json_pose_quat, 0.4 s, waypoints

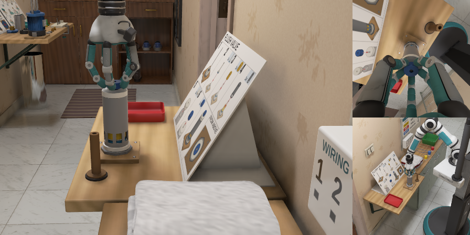R 461 193 922, 0 0 -100, -97 26 0, 31, tips 0 -23 147, 22 -8 147, 14 19 147, -13 19 147, -22 -7 147. Camera 758 -690 1157, -16 93 -33, 98 17 2
{"arm": {"position": [0.461, 0.193, 0.922], "rotation": [0.000, -0.608, 0.794, -0.001], "gripper": 0.031, "thumb": [0.000, -0.023, 0.147], "index": [0.022, -0.008, 0.147], "middle": [0.014, 0.019, 0.147], "ring": [-0.013, 0.019, 0.147], "little": [-0.022, -0.007, 0.147]}}

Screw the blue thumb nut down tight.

{"arm": {"position": [0.462, 0.193, 0.921], "rotation": [-0.001, -0.224, 0.975, -0.001], "gripper": 0.013, "thumb": [0.000, -0.010, 0.140], "index": [0.002, 0.001, 0.135], "middle": [0.002, 0.004, 0.136], "ring": [-0.002, 0.002, 0.135], "little": [-0.002, -0.001, 0.135]}}
